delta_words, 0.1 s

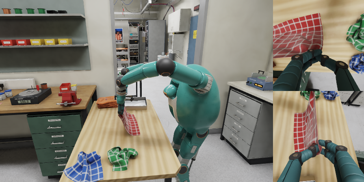R -140 472 1237, -14 82 -56, -98 -20 -6, 0, tips 0 -1 141, 12 6 145, -12 3 144. L -118 478 957, -10 98 14, -9 13 -99, 0, tips 0 0 140, 12 1 142, -12 -5 144. Base. Camera 668, -1 32 95, 100 2 0

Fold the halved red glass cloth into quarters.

R right 0t500519487i500480489m500482490 L right 0t500483488i500512493m500519489 B500500500
